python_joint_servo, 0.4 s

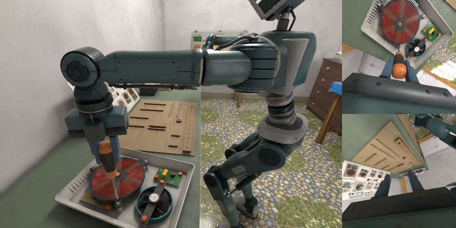R joints 93 46 -89 101 -53 61 -52, 444 -56 1022, -11 71 -70, -99 -15 -1, 46. L joints 65 116 -70 70 -79 91 96, 149 735 998, 1 -1 -100, -65 -76 0, 29. Torso joints 365. Base. Camera -173 859 1275, 61 -64 -47, -73 -68 -1
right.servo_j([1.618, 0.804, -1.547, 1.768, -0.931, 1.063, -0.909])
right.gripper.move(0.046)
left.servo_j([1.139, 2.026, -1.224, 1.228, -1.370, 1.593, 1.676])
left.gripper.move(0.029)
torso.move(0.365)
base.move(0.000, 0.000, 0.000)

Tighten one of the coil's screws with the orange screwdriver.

right.servo_j([1.619, 0.803, -1.547, 1.767, -0.931, 1.064, -0.907])
left.servo_j([1.146, 2.027, -1.254, 1.237, -1.367, 1.566, 1.795])
left.gripper.move(0.016)
